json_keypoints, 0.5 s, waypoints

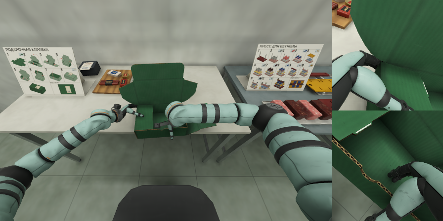R 423 -24 830, -32 -1 -95, 95 6 -32, 81, tips 13 -6 103, 18 89 104, 3 89 105. L 525 138 874, 15 -89 -43, -92 -28 27, 81, tips 17 11 103, 17 -92 103, 4 -88 105. Base. Head 0 43. Camera 145 2 1347, 63 0 -78, 0 -100 0
{"right": {"points": [461.3, -22.6, 943.8, 375.4, -26.7, 846.2, 470.5, -21.1, 814.0], "thumb": [12.7, -6.0, 102.9], "index": [18.0, 89.2, 104.0], "middle": [3.0, 88.9, 104.8]}, "left": {"points": [507.0, 245.2, 925.7, 478.2, 124.2, 887.6, 570.9, 152.5, 860.5], "thumb": [16.7, 10.7, 103.3], "index": [17.3, -91.9, 103.1], "middle": [3.7, -87.7, 105.3]}, "base": [0.0, 0.0, 0.000], "head": [-0.002, 0.749]}

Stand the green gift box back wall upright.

{"right": {"points": [464.6, -23.2, 930.5, 374.5, -27.8, 836.7, 468.2, -22.9, 800.4], "thumb": [14.4, -6.1, 102.9], "index": [18.0, 89.6, 104.7], "middle": [2.0, 98.8, 104.8]}, "left": {"points": [506.1, 240.8, 924.7, 482.8, 122.0, 883.0, 565.3, 147.6, 859.9], "thumb": [12.4, 5.5, 104.7], "index": [17.9, -85.6, 104.8], "middle": [3.7, -86.7, 105.3]}}
